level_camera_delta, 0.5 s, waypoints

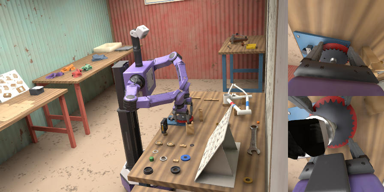R 162 892 1772, 8 98 19, 93 -1 -36, 79. L 202 892 1876, -7 98 -19, 93 0 -36, 79. Base. Camera 933, -5 35 93, 99 13 0

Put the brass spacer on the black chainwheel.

R486464497497504502476 L509467527500499500507 B500500500
